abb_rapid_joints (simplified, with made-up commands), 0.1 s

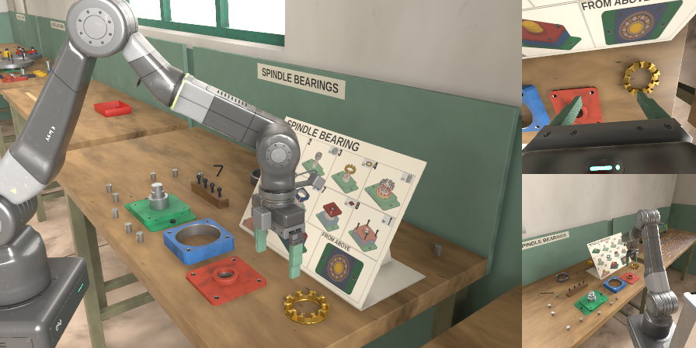R joints -1 43 74 0 63 -33, 615 -58 80, -1 1 -100, 55 -84 -1, 102. Torso joints 465. Base. Camera 587 -873 576, 0 93 -37, 100 -1 -2
MoveAbsJ [-0.6,43.1,74.1,0.5,63.3,-32.8], v10, fine, tool0;
g_MoveTo 102.0;
Set_torso [465.0];
Set_base [0.0,0.0,0.0];

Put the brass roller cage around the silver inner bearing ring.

MoveAbsJ [2.8,47.2,68.3,0.4,64.6,-37.3], v300, fine, tool0;
